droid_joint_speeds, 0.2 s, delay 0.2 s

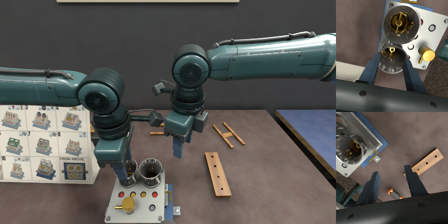R joints 110 24 -98 110 107 -84 23, 377 -39 211, 0 1 -100, 87 -49 0, 46. L joints 106 38 -97 125 101 -85 -4, 337 106 185, 0 0 -100, -100 0 0, 43. Torso joints 373. Base. Head 0 37. Camera 116 0 515, 80 0 -60, 0 -100 0

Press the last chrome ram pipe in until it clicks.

[0.00, 0.00, 0.00, 0.00, 0.00, 0.00, 0.00, 0.58, 0.00, 0.00, 0.00, 0.00, -0.01, 0.00, 0.00, 0.61, 0.002, 0.000, 0.000, 0.00, 0.00, 0.00]
